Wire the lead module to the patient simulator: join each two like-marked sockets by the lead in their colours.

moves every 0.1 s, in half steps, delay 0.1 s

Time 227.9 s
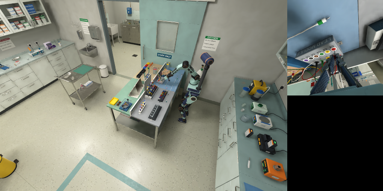C543 R588868750450577540438500421010e663745686

hold
R500504502502500498500
R498508502505500494500
R498510500504500496500
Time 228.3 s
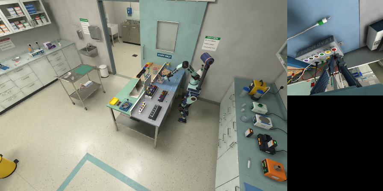C543 R588869751450577541438501421010e663746685

R500512500
R502512500
R500510500
hold
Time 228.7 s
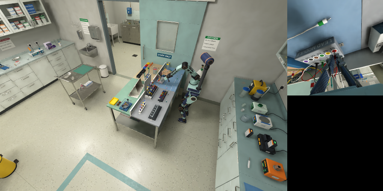C543 R588871751451576542438503422010e661748683

hold
hold
R500514500
R500524500
R500530500500500498500
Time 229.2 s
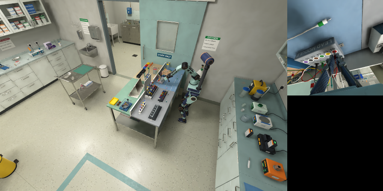C543 R588872751451576542438503421010e660749683

R502532498
R502534500
R502524500
R502514500
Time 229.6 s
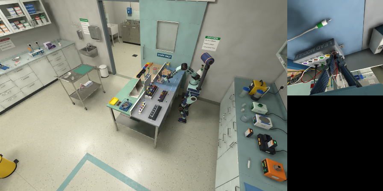C543 R588874751449575543438503422010e658752681

R502506500
R502500500
R502494500
R502492500
